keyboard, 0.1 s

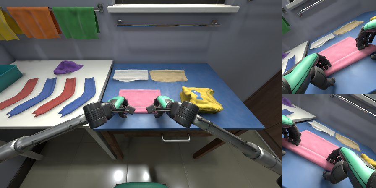R 76 431 295, -23 96 14, 0 -14 99, 35, tips 15 22 124, 21 72 125, 4 72 125, -12 72 122, -27 75 109. L -78 432 292, 23 97 13, 0 14 -99, 36, tips 15 -21 124, 21 -72 125, 4 -72 125, -13 -72 121, -28 -74 109. Base. Head 0 33. Camera 1205, 0 72 69, 100 0 0

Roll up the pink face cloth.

R> ring 0 1 -1
